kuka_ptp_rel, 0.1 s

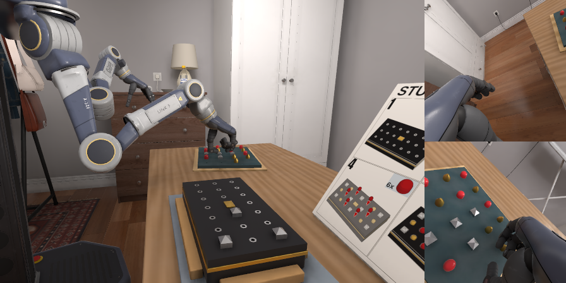R joints 49 29 -47 98 14 -81 13, 540 -306 43, 0 0 -100, 98 -17 0, 13, tips 17 27 106, 18 67 107, 7 43 74, -10 40 66, -22 39 60. L joints -59 59 65 135 -45 -108 -47, 402 175 194, 0 -1 -100, -100 0 0, 96, tips 15 12 123, 21 -106 124, 4 -106 125, -13 -107 122, -28 -104 102. Torso joints 454. Base. Camera 108 -942 248, 51 83 -21, 85 -52 0

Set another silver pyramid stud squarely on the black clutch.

R: PTP_REL {A1 -1.54, A2 0.27, A3 -0.33, A4 -0.83, A5 -0.81, A6 0.54, A7 1.32}
R: GRIP(12.7)
